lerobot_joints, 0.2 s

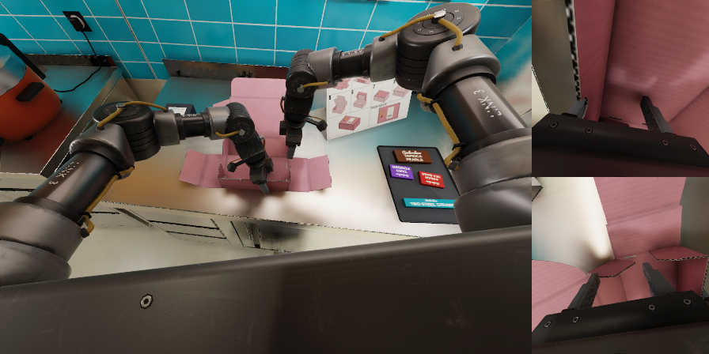R joints 94 15 -117 86 -64 4 81, 558 -145 92, 3 0 -100, -99 16 -3, 76. L joints 74 2 -100 80 -64 -7 67, 467 -47 17, -6 -25 -97, 99 -16 -2, 75. Torso joints 836. Base. Camera 113 -6 654, 50 -6 -86, -11 -99 0
{"right_j1.pos": 94.0, "right_j2.pos": 14.9, "right_j3.pos": -116.6, "right_j4.pos": 86.2, "right_j5.pos": -64.1, "right_j6.pos": 3.9, "right_j7.pos": 80.7, "right_grip.pos": 69, "left_j1.pos": 73.8, "left_j2.pos": 2.0, "left_j3.pos": -99.9, "left_j4.pos": 80.3, "left_j5.pos": -63.5, "left_j6.pos": -7.5, "left_j7.pos": 66.5, "left_grip.pos": 68, "t1.pos": 836.4, "forward.pos": 0.0, "left.pos": 0.0, "turn_left.pos": 0.0}

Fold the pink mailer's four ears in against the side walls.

{"right_j1.pos": 93.4, "right_j2.pos": 16.0, "right_j3.pos": -115.4, "right_j4.pos": 92.1, "right_j5.pos": -65.3, "right_j6.pos": 2.3, "right_j7.pos": 84.9, "right_grip.pos": 68, "left_j1.pos": 73.2, "left_j2.pos": 1.0, "left_j3.pos": -100.4, "left_j4.pos": 76.7, "left_j5.pos": -63.3, "left_j6.pos": -4.8, "left_j7.pos": 64.3, "left_grip.pos": 68, "t1.pos": 835.2, "forward.pos": -0.1, "left.pos": 0.0, "turn_left.pos": 0.0}
